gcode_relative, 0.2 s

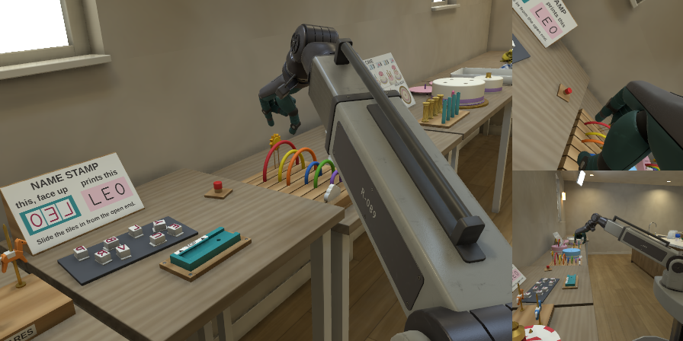R 635 -349 1103, 14 -32 -94, 99 2 14, 27, tips 15 16 122, 15 79 123, 7 36 87, -9 32 78, -18 32 71. Base. Camera -41 364 1358, 69 -64 -34, -70 -71 -6

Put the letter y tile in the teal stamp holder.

G91 G1 X53.3 Y29.1 Z-5.0 A-1.6 B-2.6 C0.3 S21.8
M100 (thumb) 0.0 3.4 0.1
